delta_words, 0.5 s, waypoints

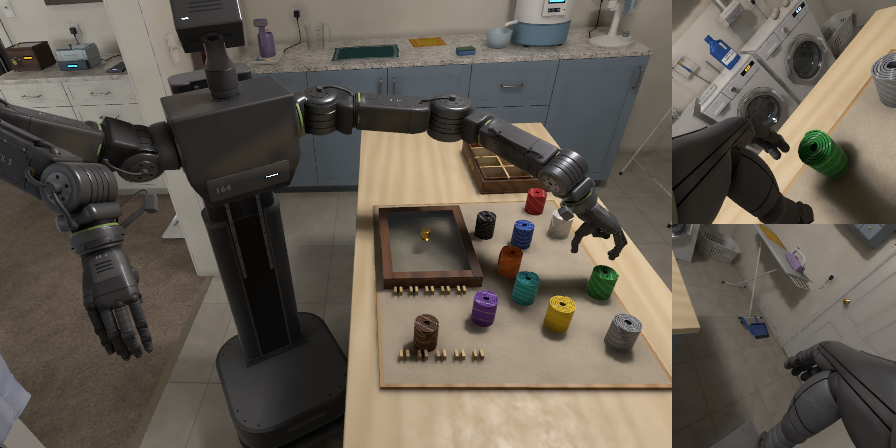R -308 453 416, 0 100 0, 43 0 -90, 81, tips 13 -10 103, 18 89 104, 3 90 105, -11 90 102, -24 88 86. L 511 628 718, 0 100 0, -96 0 29, 58, tips 12 -4 105, 20 -74 105, 6 -75 105, -8 -34 55, -18 -33 50. Base. Camera 723, -4 59 81, 100 7 0

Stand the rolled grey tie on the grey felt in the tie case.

R left 1 tipaway 0 L left 1 up 1 open 1t500500500i500500500m500500500r500500500l500500499 B519490500
